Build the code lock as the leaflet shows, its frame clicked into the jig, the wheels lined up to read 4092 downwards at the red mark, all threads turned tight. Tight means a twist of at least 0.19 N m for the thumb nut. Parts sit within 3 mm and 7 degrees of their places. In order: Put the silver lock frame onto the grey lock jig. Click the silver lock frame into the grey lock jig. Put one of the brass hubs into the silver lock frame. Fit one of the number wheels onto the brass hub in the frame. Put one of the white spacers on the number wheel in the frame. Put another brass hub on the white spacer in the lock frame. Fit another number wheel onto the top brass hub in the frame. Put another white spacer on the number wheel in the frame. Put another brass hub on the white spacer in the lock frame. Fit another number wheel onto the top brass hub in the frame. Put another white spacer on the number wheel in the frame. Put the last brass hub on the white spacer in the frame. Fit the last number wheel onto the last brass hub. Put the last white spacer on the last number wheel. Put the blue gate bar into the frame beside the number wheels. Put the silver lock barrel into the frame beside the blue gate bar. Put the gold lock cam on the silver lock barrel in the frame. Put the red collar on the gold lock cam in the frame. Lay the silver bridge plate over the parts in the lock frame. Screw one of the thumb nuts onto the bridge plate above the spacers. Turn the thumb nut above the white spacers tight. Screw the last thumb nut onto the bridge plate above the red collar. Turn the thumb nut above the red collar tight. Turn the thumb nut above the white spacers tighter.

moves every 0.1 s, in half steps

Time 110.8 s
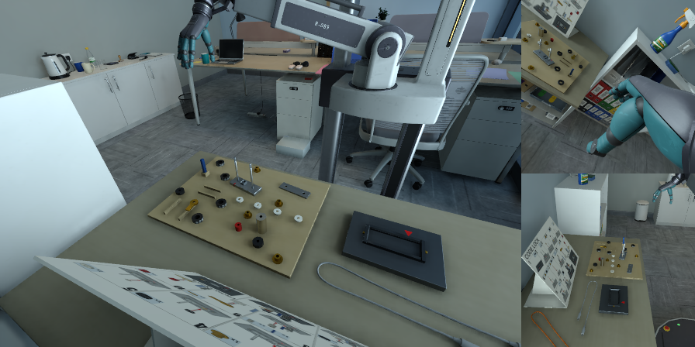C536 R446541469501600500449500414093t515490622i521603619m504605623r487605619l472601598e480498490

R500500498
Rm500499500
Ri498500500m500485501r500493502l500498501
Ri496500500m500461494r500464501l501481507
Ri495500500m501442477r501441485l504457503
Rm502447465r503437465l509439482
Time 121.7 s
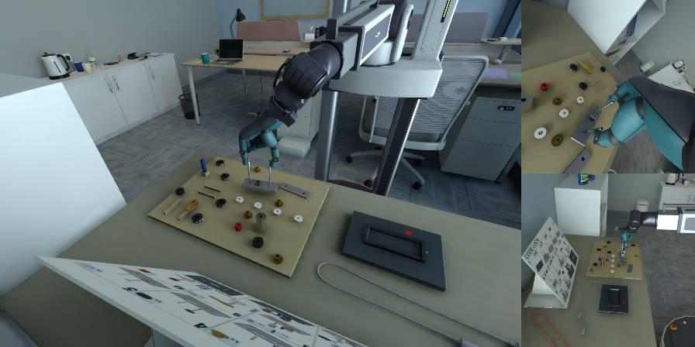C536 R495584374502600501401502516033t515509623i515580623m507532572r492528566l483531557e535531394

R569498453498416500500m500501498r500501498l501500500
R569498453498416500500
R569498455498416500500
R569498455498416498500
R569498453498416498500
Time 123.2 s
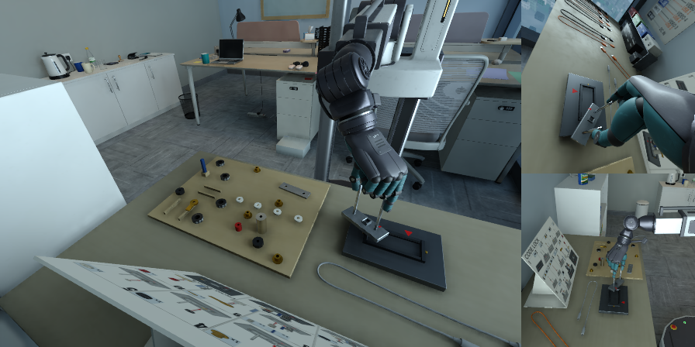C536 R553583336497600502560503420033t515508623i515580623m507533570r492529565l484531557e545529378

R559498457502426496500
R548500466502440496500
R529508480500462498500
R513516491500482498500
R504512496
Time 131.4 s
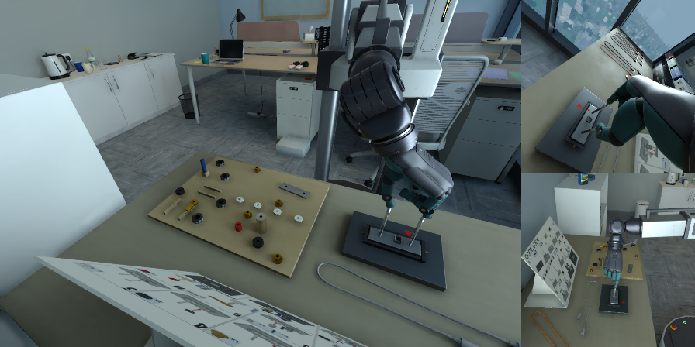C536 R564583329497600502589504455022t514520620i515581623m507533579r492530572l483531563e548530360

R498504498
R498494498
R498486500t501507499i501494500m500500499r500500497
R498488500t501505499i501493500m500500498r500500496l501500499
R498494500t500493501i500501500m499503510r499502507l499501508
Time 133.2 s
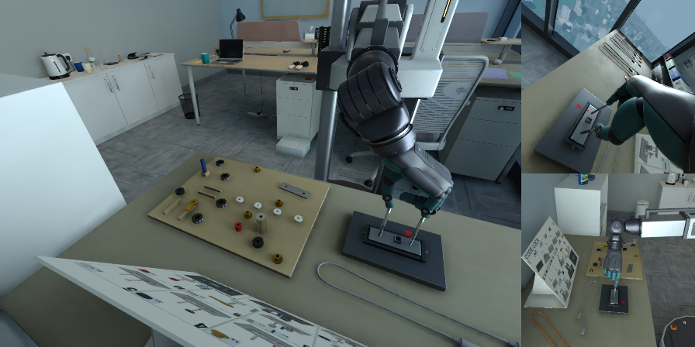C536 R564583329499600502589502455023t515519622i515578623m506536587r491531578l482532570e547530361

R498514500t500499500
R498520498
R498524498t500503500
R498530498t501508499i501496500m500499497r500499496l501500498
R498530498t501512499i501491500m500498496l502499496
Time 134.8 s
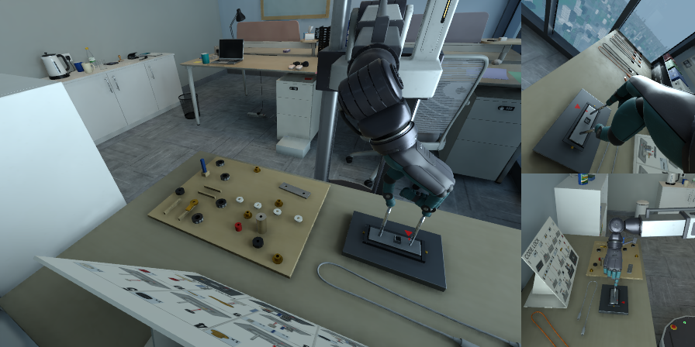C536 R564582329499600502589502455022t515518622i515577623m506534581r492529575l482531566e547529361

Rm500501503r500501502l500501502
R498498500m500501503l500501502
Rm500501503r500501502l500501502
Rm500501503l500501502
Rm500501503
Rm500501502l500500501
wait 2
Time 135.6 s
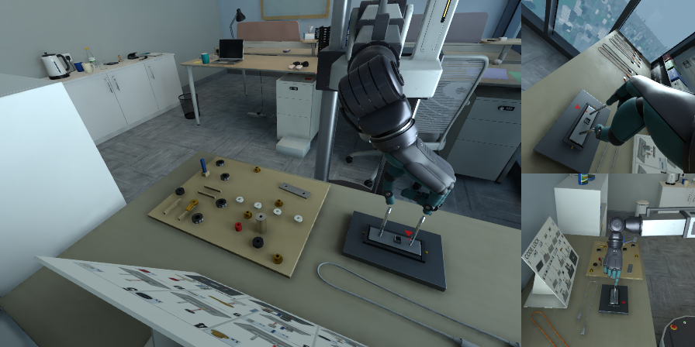C536 R564581329499600502589502455024t515518622i515578623m507536587r492531578l482532570e547528361

R494490498500502500500t500503500i500504499
R484484499500504500500t500506500i500500499
R452496496502512498500t500509500i500496499
R419516490502522496500t500509500i500492500
R395530486502528496500t500503500i500491500
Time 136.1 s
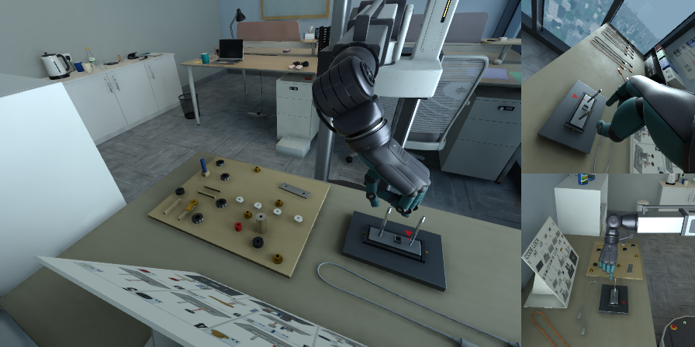C536 R552581328501600503583501444013t515527622i515574623m507536587r492531578l482532570e539528361

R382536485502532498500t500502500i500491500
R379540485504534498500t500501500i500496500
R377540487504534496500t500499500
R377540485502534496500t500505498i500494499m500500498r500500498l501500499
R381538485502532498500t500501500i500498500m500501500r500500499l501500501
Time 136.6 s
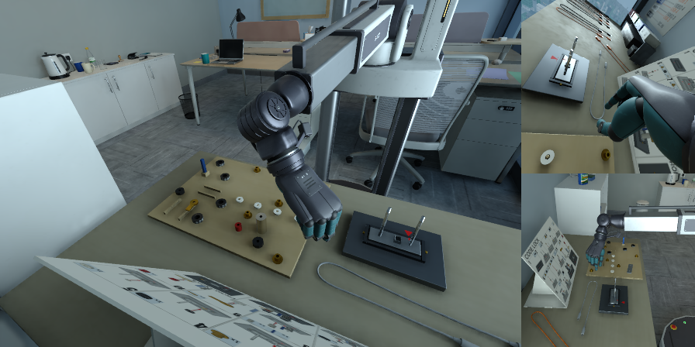C536 R519592324506600505562500422007t515529621i515566623m507536586r492531578l482532570e512538362

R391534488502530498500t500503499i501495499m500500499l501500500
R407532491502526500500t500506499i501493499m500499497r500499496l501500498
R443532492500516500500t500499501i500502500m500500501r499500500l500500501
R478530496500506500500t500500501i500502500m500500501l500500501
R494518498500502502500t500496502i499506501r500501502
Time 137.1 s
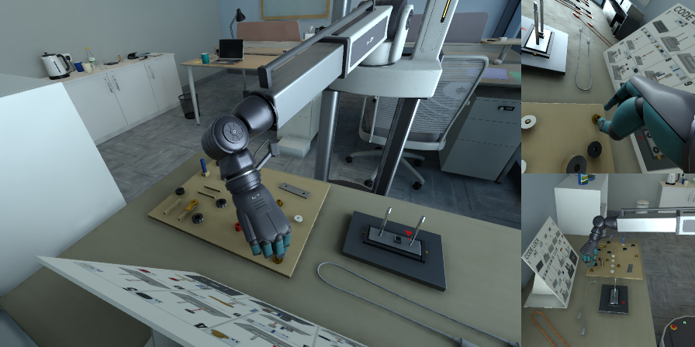C536 R503600322509599505549500413004t515530621i516564622m507536586r491531578l482532570e497546361

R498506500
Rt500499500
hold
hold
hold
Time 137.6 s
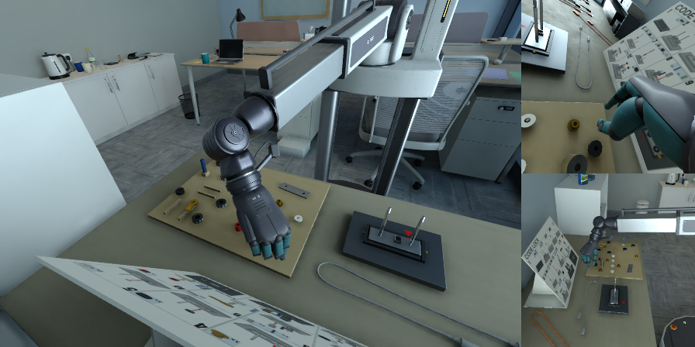C536 R503601322508600505549500413008t515529622i515567623m507536586r492532579l482532570e497546362

R500490506500504500500
R503480516500508500500
R511484537500518500500
R516494555500528500500
R513510543500522500500
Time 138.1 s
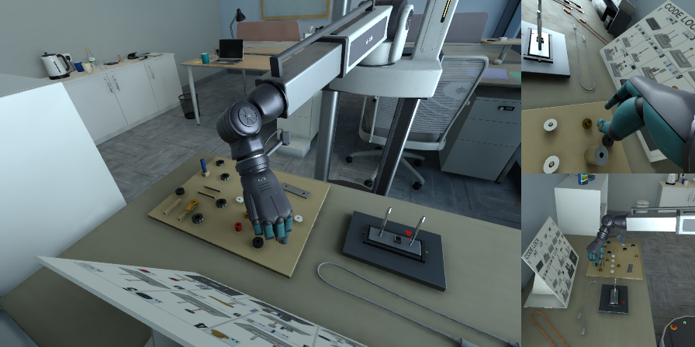C536 R506598331508600503535500406008t515529622i515567623m507536586r492532579l482532570e502543371

R506522520500510500500
R500518504
hold
hold
hold
R503500508
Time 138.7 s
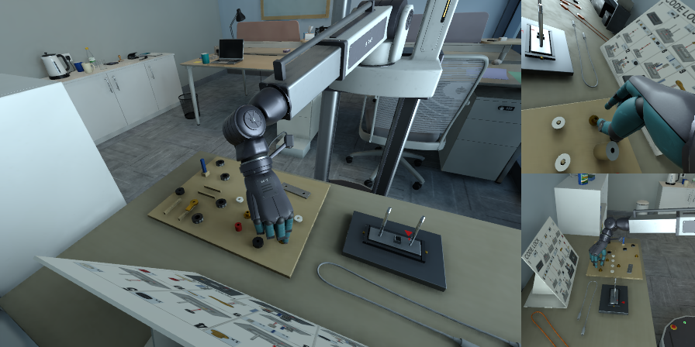C536 R506601332508600503533500405008t515529622i515567623m507536586r492532579l482532570e504546375

R505500516
R503498512
hold
hold
hold
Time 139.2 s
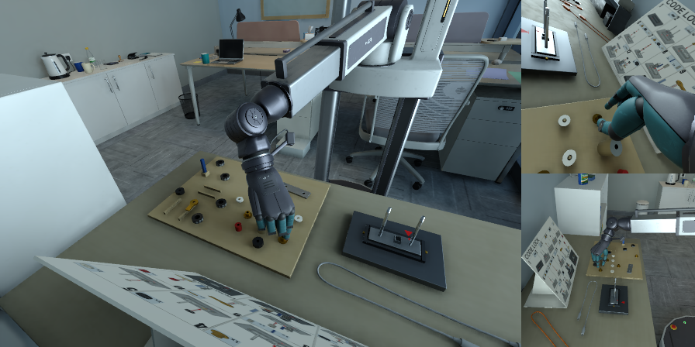C536 R507601334508600503533500405008t515529622i515567623m507536586r492532579l482532570e505546377

R500514500
R500526500t500502500i500497500
R500530500t500505500i501494499
R500528500
R498516500t500505500
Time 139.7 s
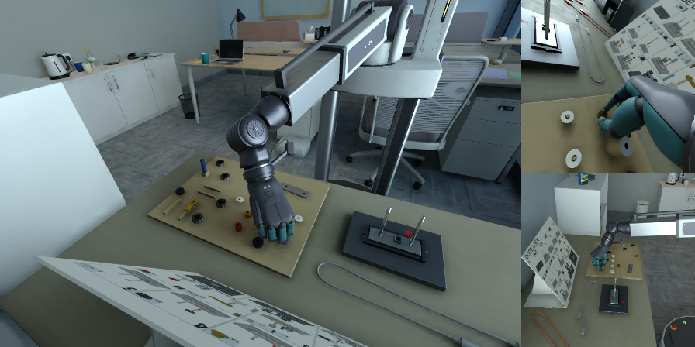C536 R507607334509600503533500405001t515533622i516561622m507536586r492532579l482532570e505551377

Rt500504500i500501500
Rt500504500i500503501
Rt500504500
Rt500504500
Rt500504500i500498500
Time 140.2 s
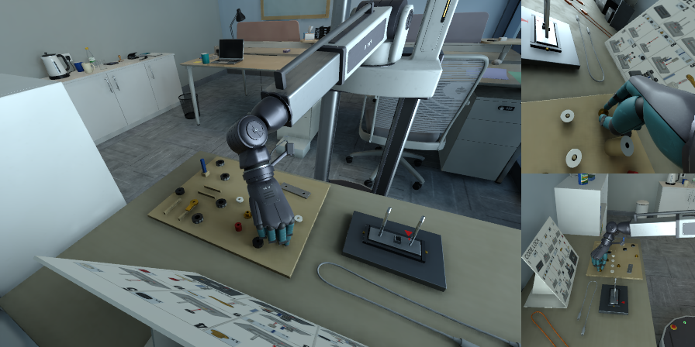C536 R507607334508600503533500405000t516538622i516564623m507536586r492532579l482532570e505551377

Rt499504500i500496499
Rt499503500i500495499
Rt500504498r500499498
Rt501508496i501494499m500498496r500499496l501500497
Rl502499496
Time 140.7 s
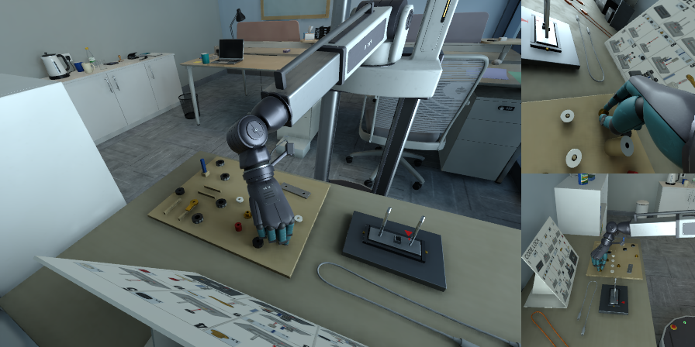C536 R507607334508600503533500405000t515539622i516562622m506536585r492531577l482532569e505551377

Rt501508497m500498496r500499496
Ri501493498m500498496r500499496l501499496
Rm500498496r500499496l501499496
Rm500498496r500499496
Rt501508497i501494499m500498496r500499496l501500497
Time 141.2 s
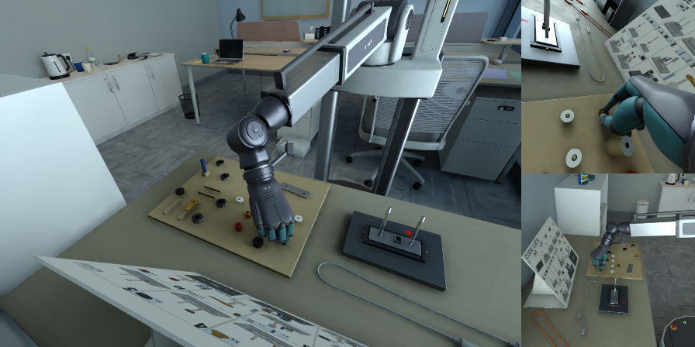C536 R507607334508600503533500405000t515539622i516562622m506534582r492530572l483530563e505551377

hold
Ri501493499m500499496r500499496l501500498
Rt501508497m501499496r500499496l500500498
Rt501509497m501499496r500499496
Rm500499496l500501499
Rm500499496r500500497l501501499
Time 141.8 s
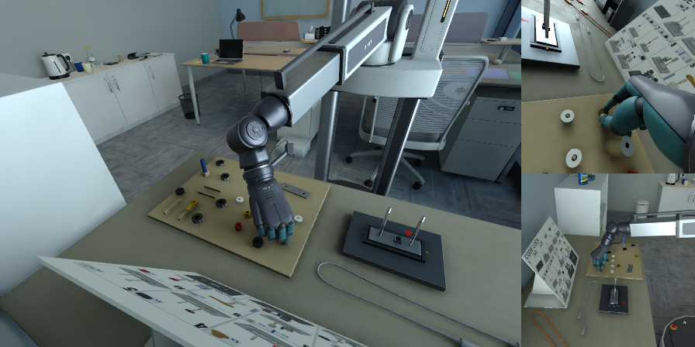C536 R507607334508600503533500405000t515539622i516562622m507533577r492528567l483530559e505551377

Rm500499496
hold
R500498498m500500497r499501498
R502484498
R510466499502502500500
R542456495502508500500
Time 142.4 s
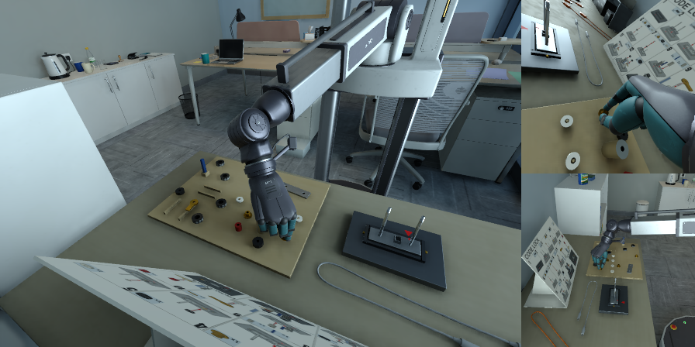C536 R509602334508600504531501405000t515539622i516562622m507532572r492529565l483531558e506548377

R579452490500514500500
R605450488500518500500
R615448487500520500500
R619448487500520498500
R619448485500520498500
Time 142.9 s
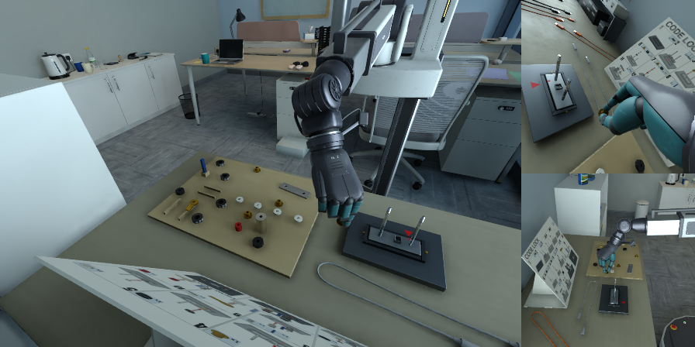C536 R539588330509600503514501401000t515539622i516562622m507532572r492529565l483531558e535536378

R619448485500520500500
R617448485500520500500
R605456488500518498500
R589468489500516498500
R558490492500510498500
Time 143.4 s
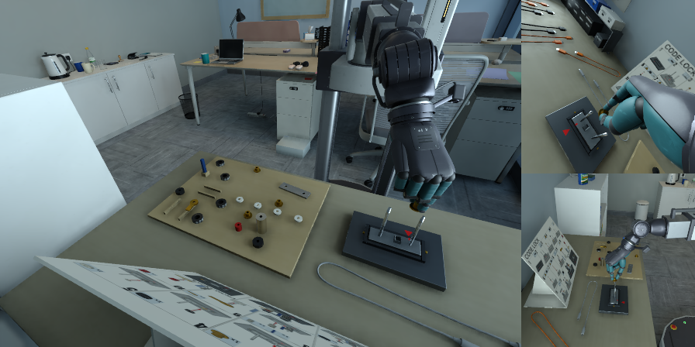C536 R567577327508600501497501400000t515539622i516562622m507532572r492529565l483531558e565525378

R532508496500504498500
R512522497
R504526498
R500518500
hold
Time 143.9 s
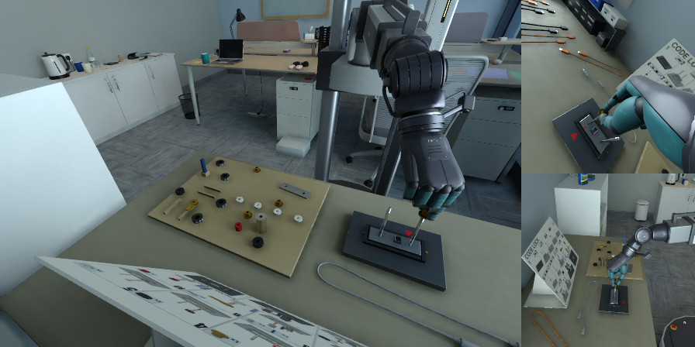C536 R571581326509600501496502400000t515539622i516562622m507532572r492529565l483531558e569529378

R496500500498502500500
hold
R498498500500500500500
hold
hold
R498502498
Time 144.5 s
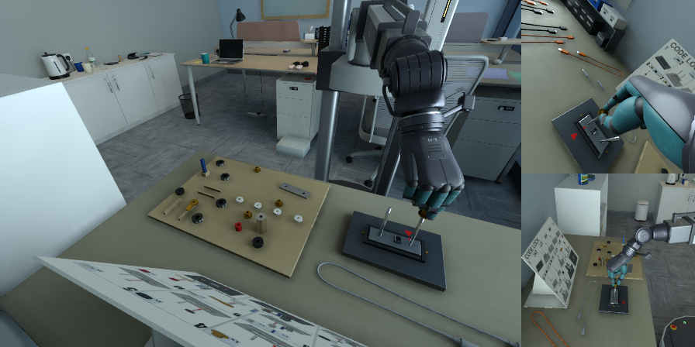C536 R571581326509600501495501400000t515539622i516562622m507532572r492529565l483531558e569529378

R498504498
R498506500
R498508500
R496510500
R496512500
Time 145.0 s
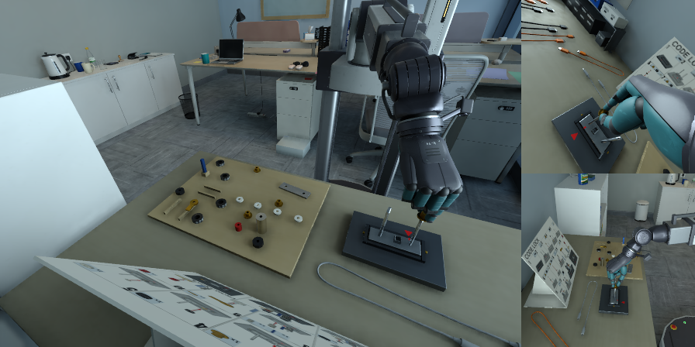C536 R570583326509600501495501400000t515539622i516562622m507532572r492529565l483531558e569530378

R498512500
R498510500
R498508500
R498506500
hold
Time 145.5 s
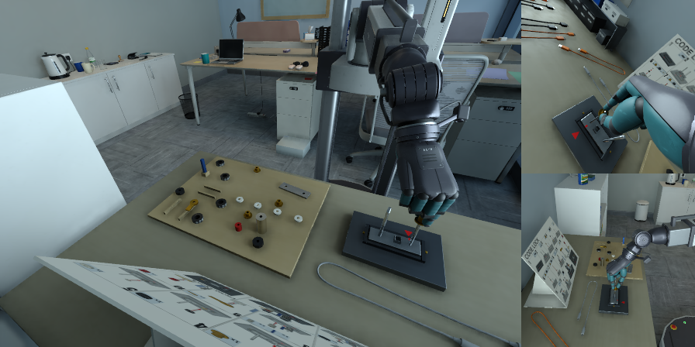C536 R570586327509600501495501400000t515539622i516562622m507532572r492529565l483531558e569532378

hold
hold
R498518498t503512496i501490498m500500499r500500498
R498540498t503512495
R498556500t503513495i501489497l501500500
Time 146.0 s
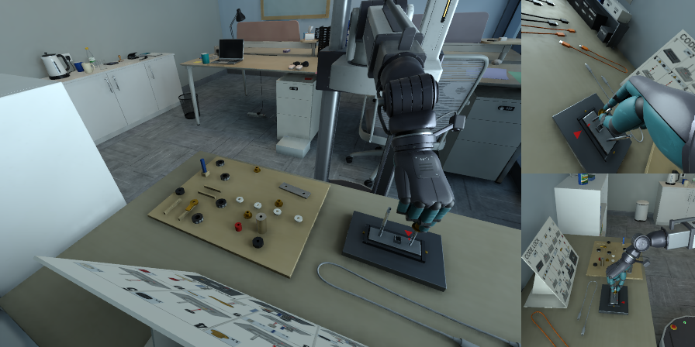C536 R570592326509600501495501400000t516539622i516561622m507532571r492529565l483531557e569536378

R498562500i501490498m500500499r500500498
R498556500
R498542500t501509496i501492498
R498522500t500503499i500497500r500500499l500500501
Rt500499500i500501500m500500501r500500501l500500501
